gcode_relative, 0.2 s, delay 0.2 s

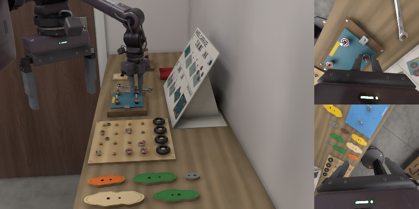R 373 -260 312, 0 0 -100, -74 -68 0, 110. L 433 470 45, 0 0 -100, 76 65 0, 28. Base. Camera 589 -914 571, -5 92 -39, 100 4 -2

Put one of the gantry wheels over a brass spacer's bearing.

T1 G91 G1 X-0.6 Y0.1 Z0.2
T2 G91 G1 X4.9 Y-11.3 Z18.9 A-0.1 B0.0 C-0.5 S27.6
